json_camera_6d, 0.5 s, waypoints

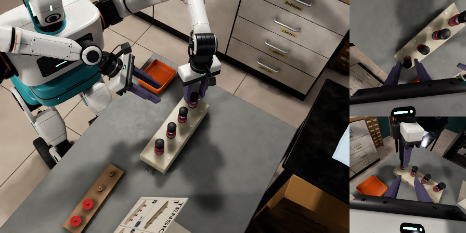R -60 -78 1181, 70 39 60, -4 86 -51, 46. L 67 -70 1241, -6 51 86, -90 34 -27, 46. Base. Camera 1135, 6 -51 -86
{"right": {"position": [-0.060, -0.078, 1.181], "rotation": [0.716, -0.335, -0.612, -0.038, 0.857, -0.513], "gripper": 0.046}, "left": {"position": [0.067, -0.070, 1.241], "rotation": [0.429, 0.790, -0.438, -0.901, 0.341, -0.267], "gripper": 0.046}, "base": [0.000, 0.000, 0.000]}

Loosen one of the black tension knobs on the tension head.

{"right": {"position": [-0.060, -0.078, 1.181], "rotation": [0.716, -0.335, -0.613, -0.038, 0.857, -0.514], "gripper": 0.046}, "left": {"position": [0.067, -0.069, 1.243], "rotation": [0.422, 0.793, -0.439, -0.904, 0.334, -0.266], "gripper": 0.022}, "base": [0.000, 0.000, 0.000]}
